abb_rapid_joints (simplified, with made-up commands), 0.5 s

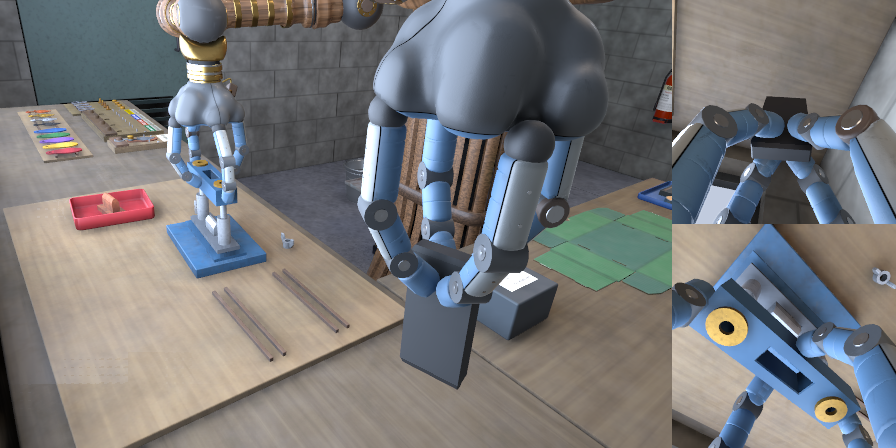R joints 20 84 -87 98 85 -93 -9, 652 40 1026, 0 0 -100, 7 100 0, 157, tips 0 -87 178, 27 2 179, 0 90 179, -26 2 178. L joints 7 99 85 54 -94 -100 -91, 745 682 1192, 0 -1 -100, -88 47 0, 17, tips 0 18 178, 17 3 177, -4 -18 178, -19 -4 177. Torso joints 354. Base. Camera 990 857 1362, -56 -70 -44, -80 60 7
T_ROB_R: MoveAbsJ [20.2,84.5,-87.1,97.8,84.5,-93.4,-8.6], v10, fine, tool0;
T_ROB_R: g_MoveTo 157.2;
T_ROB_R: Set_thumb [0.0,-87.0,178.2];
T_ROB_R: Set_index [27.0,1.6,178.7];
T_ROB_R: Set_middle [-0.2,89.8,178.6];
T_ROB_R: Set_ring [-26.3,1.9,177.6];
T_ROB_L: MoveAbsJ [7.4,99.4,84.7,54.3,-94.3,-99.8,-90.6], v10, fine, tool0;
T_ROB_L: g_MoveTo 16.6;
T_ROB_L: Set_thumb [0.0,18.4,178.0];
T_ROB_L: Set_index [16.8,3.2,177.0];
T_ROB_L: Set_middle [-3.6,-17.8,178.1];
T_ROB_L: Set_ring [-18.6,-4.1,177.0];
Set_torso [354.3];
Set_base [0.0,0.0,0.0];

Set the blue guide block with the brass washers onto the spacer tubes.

T_ROB_R: MoveAbsJ [20.4,82.1,-89.3,97.7,81.8,-91.4,-8.8], v80, fine, tool0;
T_ROB_R: g_MoveTo 142.3;
T_ROB_R: Set_thumb [0.0,-58.0,177.1];
T_ROB_R: Set_index [-6.0,1.1,157.8];
T_ROB_R: Set_middle [1.8,49.8,176.6];
T_ROB_R: Set_ring [-1.2,2.9,163.6];
T_ROB_L: MoveAbsJ [7.3,99.2,84.8,54.8,-94.2,-99.6,-90.9], v10, fine, tool0;
T_ROB_L: g_MoveTo 1.9;
T_ROB_L: Set_thumb [-3.0,2.4,169.0];
T_ROB_L: Set_index [1.5,-10.6,167.9];
T_ROB_L: Set_middle [11.3,2.2,166.0];
T_ROB_L: Set_ring [-1.7,11.0,166.1];
Set_torso [359.3];
Set_base [0.1,0.0,0.0];
